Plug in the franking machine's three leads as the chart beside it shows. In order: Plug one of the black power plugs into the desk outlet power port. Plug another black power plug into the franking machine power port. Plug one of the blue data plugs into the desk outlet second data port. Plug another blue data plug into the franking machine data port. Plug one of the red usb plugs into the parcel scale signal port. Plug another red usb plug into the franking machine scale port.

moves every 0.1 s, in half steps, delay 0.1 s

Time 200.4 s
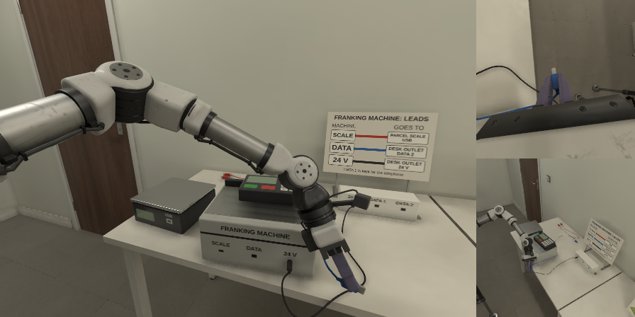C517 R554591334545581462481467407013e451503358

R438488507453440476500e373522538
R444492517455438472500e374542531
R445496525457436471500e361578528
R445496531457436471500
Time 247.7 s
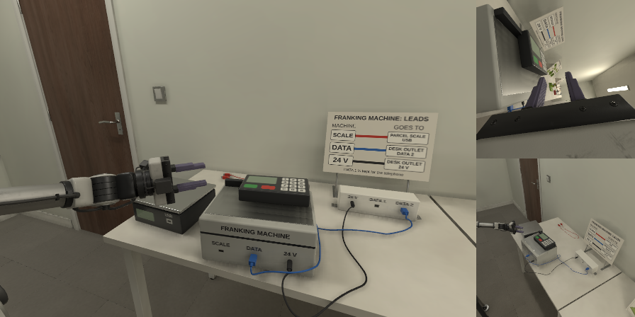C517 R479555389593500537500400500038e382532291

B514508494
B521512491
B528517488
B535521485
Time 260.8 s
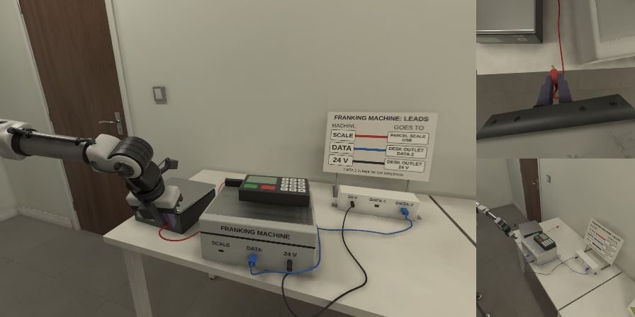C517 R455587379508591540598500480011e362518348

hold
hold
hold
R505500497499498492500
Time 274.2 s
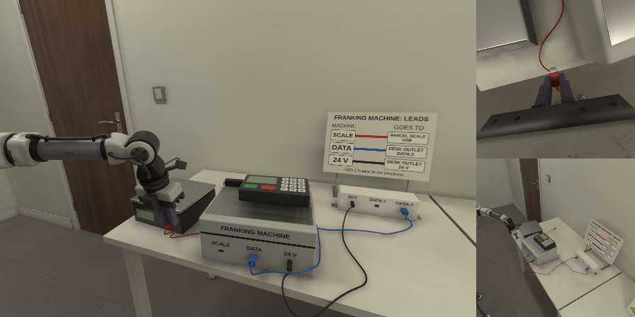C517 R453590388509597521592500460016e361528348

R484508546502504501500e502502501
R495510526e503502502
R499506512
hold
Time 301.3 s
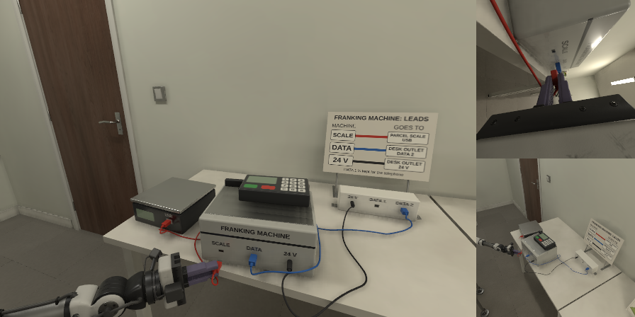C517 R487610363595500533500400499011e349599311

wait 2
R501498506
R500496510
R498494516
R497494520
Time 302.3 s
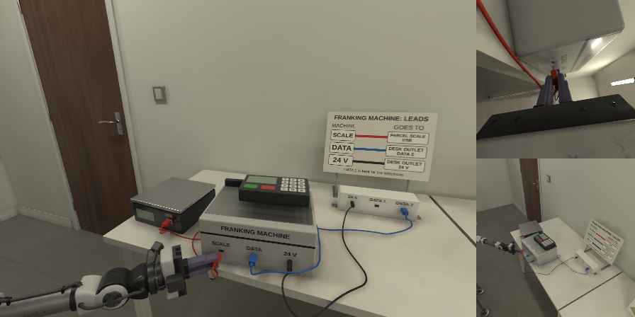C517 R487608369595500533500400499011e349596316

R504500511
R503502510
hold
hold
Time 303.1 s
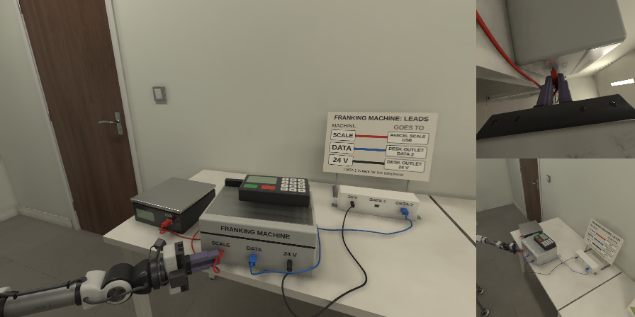C517 R488608371594500533500400500011e349596318

R505500517500490500500
R505500517501496498500
R503502515504502498500
R501502508503508500500
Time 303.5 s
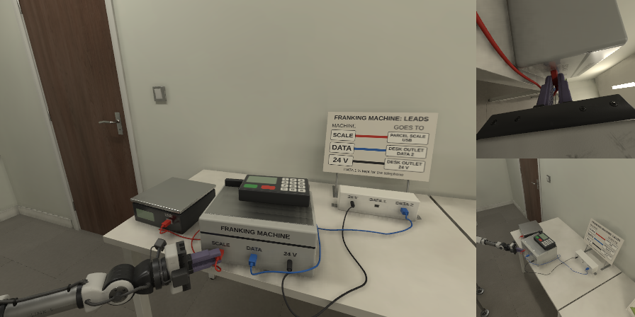C517 R488608372594500535500400500011e352599315

R501500508496508502500
R501500508496500502500
R503500510500494500500
R503500510503494500500
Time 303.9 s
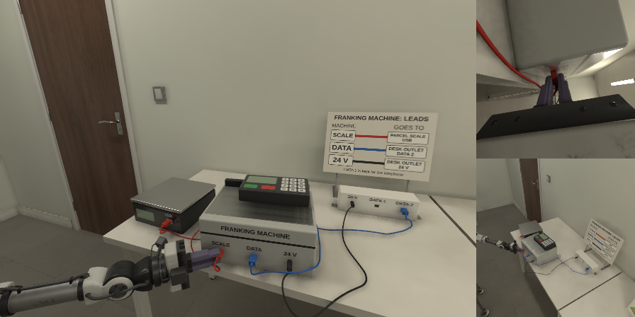C517 R488608372595501532500400501011e350594321

hold
hold
R503500512499492502500
R504500514497490500500
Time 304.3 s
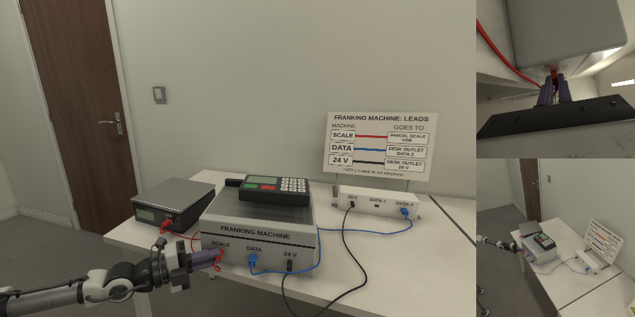C517 R488608372594500533501400500011e350596319

R504500514501496498500
R503502512506504499500
R503502512503506500500
R503500512497506500500
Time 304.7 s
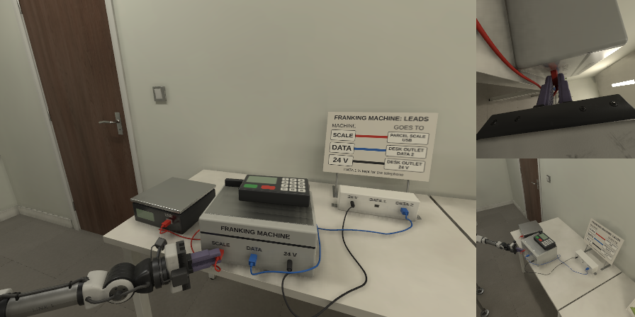C517 R488608373594500533500400499011e351597318

R503500512497500500500
R504500514500494500500
hold
hold
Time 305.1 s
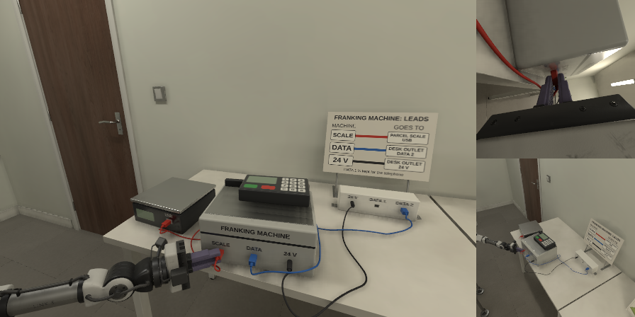C517 R488608372594500533500400500011e350595320

hold
R503500510
R502500504
R500500500
R500500497500500500500
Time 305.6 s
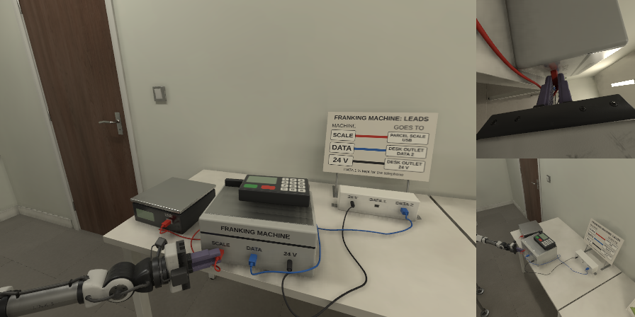C517 R488608372594500533500400500011e350596318

hold
R500500497
hold
hold
hold
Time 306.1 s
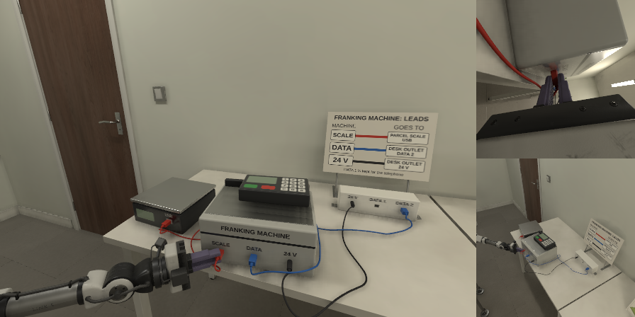C517 R488608372594500534500400500011e350597318

R500500500500502500516
hold
hold
hold
hold
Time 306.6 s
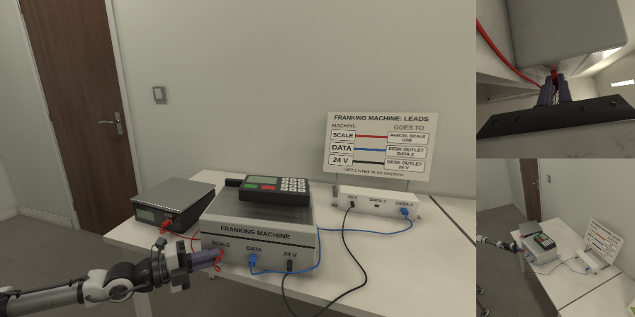C517 R488608372594500533500400500013e350596319

hold
hold
hold
R494500498
R488500496
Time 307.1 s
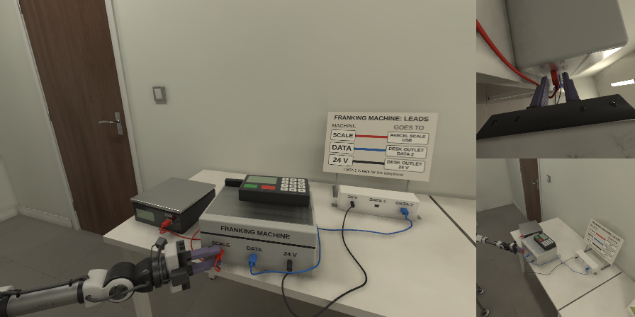C517 R488608372594500533500400500027e350596319

R478500493
R467496487500500500511
R456484478
R451466472
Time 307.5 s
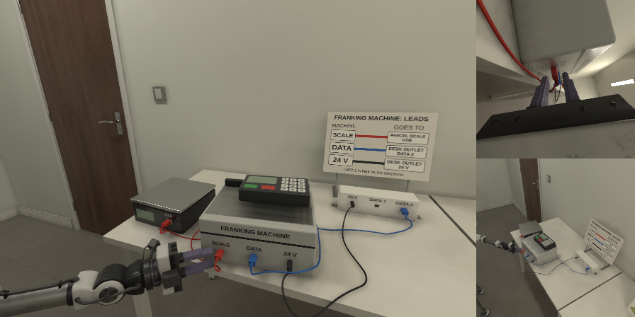C517 R483607370594500533500400500027e346593317

R454442468
R462420470
R482408478501502508500
R504410485502506517540
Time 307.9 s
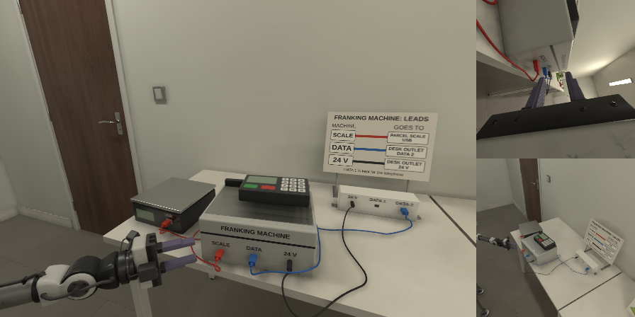C517 R474594364594501533501400500038e336588310

R526430490505510532540e517492549
R541456494507514546540e534480596
R551482497513518558534
R558500497518520568500
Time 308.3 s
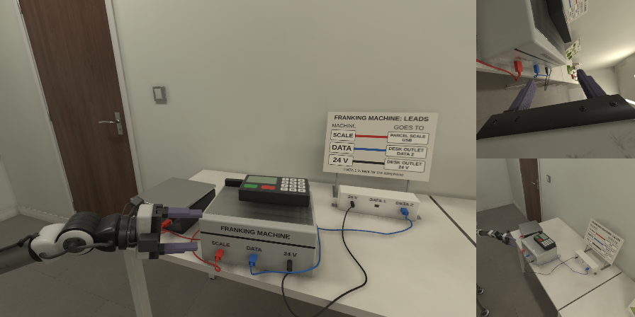C517 R480581362593525526527404495088e339586319

R562506498524520573500e598402676
R561506500530516572500e622378668
R559502503535508568500e642370643
R556500506539500567500e666372613
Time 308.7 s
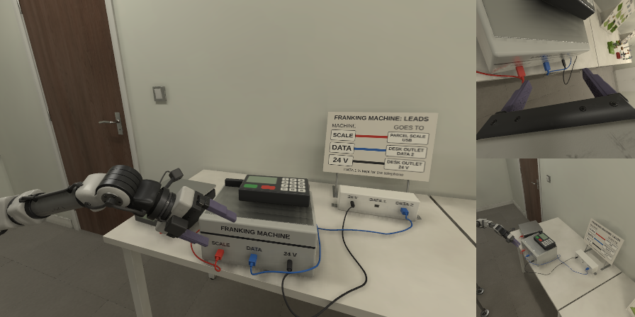C517 R492581362573564523568432474100e358567353

R554498509540490565500e682380583
R551496512541482561500e692390550
R545500510538480553500e679414519
R537512509531482545500e649440498
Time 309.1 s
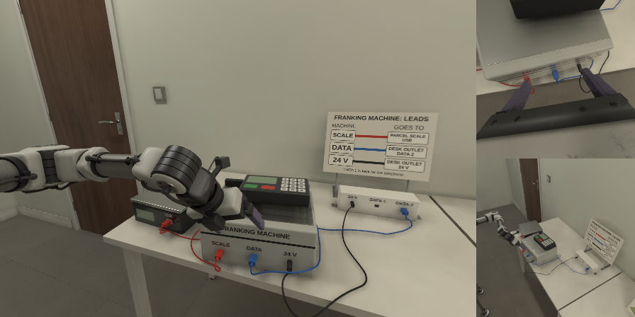C517 R504580365538579549591476467100e394542372

R523530506522486530500
R513546503514492518500
R504560501505496509500
R501568498e512528494
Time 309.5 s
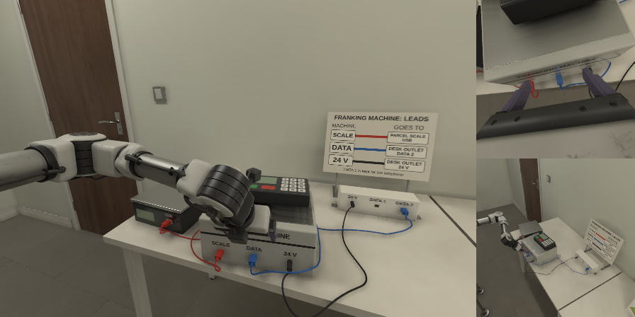C517 R508586365517577562596499474100e417535371

R498564499
R500552500
R500538500
R500524500
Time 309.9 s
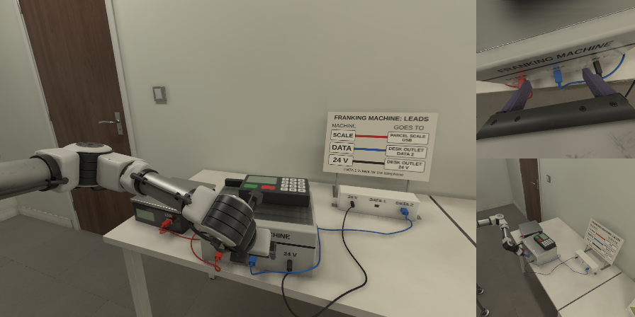C517 R508598366516577562597500474100e419541370

hold
hold
R500500500
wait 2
R500500503
R502500507
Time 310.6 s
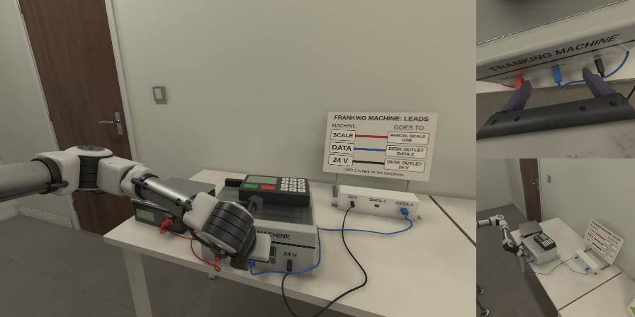C517 R508601366517577562597500474100e418543369

R505500517
R505500522e496494502
R507500526e495488503
R507500526
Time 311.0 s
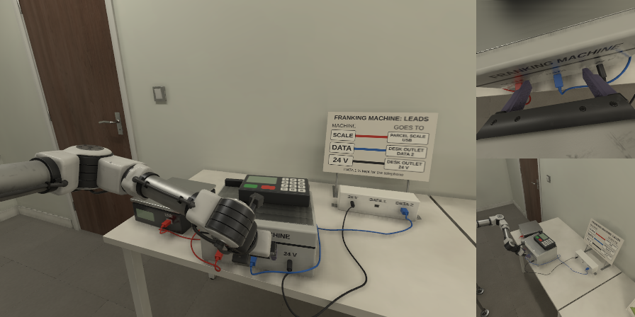C517 R509601369517577562597500474100e418543369

R506500531
R509500540
R512500550
R514500560507506498500
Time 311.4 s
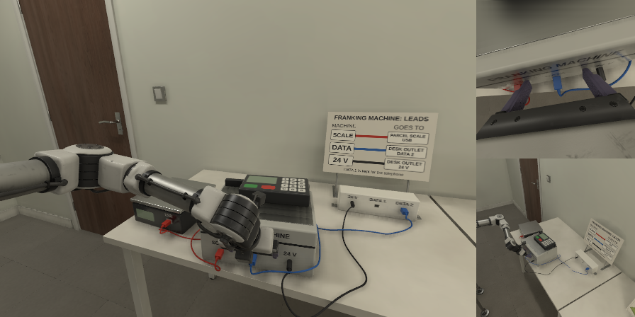C517 R510601370515579560597500476100e419542369

R514500567
R513500571
R513498574
R512498581e492488504
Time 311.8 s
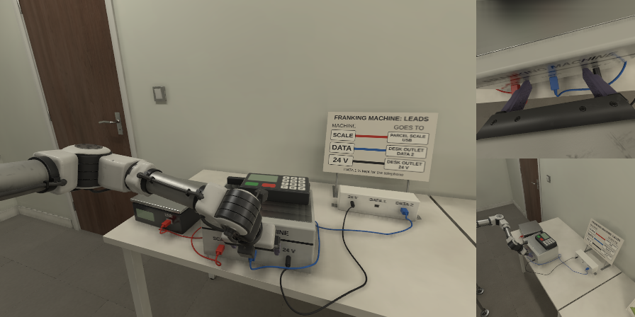C517 R512601374516579558596500473100e418543369

R512498581e492486504
R512502563
R509498550
R509498553
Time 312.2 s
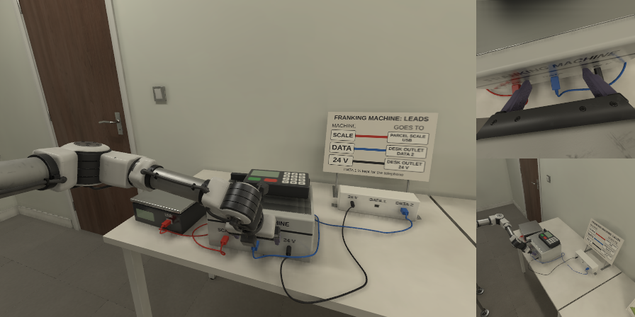C517 R514601383517578560596500473100e417541370

R509500556
R510500559
R509500556
R508500555e502492501
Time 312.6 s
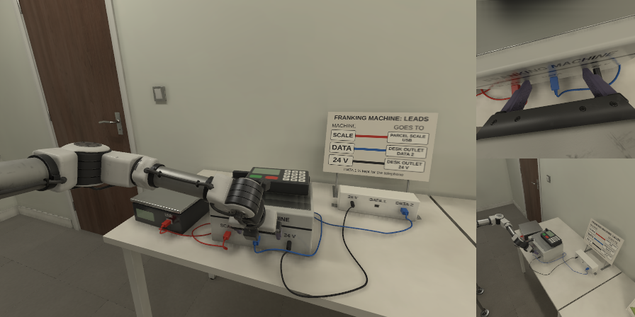C517 R515601389517578560596500473100e418541370

R508500555
R508500557
R508498557
R508500555
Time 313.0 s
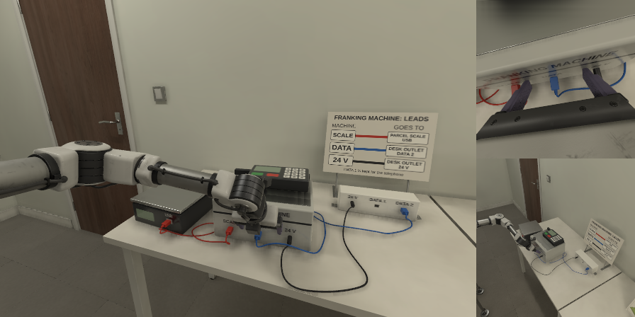C517 R517601395517578560596500472100e418541370

R509500553
R508500555
R508498557
R508498557e511492499
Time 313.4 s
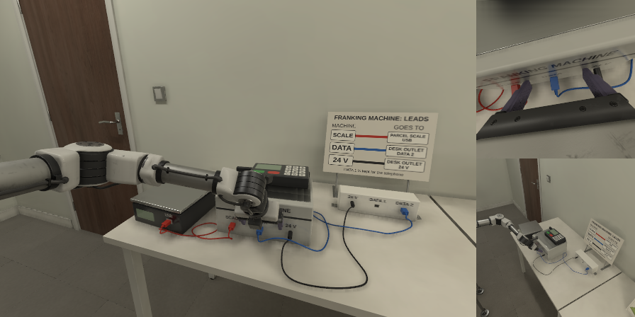C517 R519601400517578560596500473100e419541369

R509500556
R508500555
R507500556
R507498556
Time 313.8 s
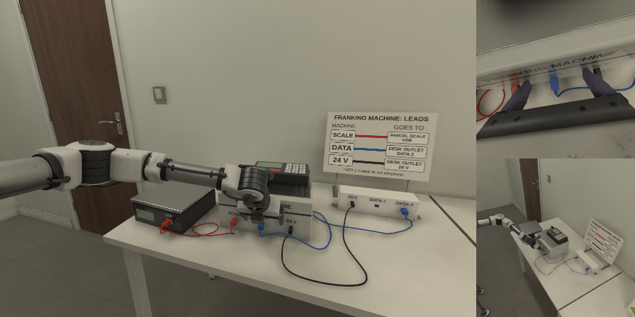C517 R520601406517578560596500473100e421540369

R508498555
R509498553
R506500553
R505500552
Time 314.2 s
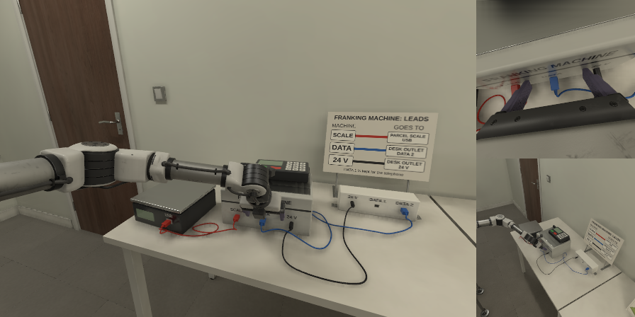C517 R522601412517578560596500473100e423541368

R504500547
R502498540
hold
R499500527
